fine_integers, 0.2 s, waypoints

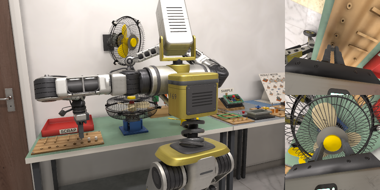R 409 89 214, 1 0 -100, 66 75 1, 54. L 324 403 52, 0 0 -100, 100 7 0, 12. Base. Camera -714 473 407, 92 -37 -16, -38 -92 -4
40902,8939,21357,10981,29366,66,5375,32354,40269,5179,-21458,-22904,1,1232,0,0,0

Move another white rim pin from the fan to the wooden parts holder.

40892,8927,19909,10987,29417,-46,4392,32452,40297,4043,-22652,-21741,-9,32,-2,4,1
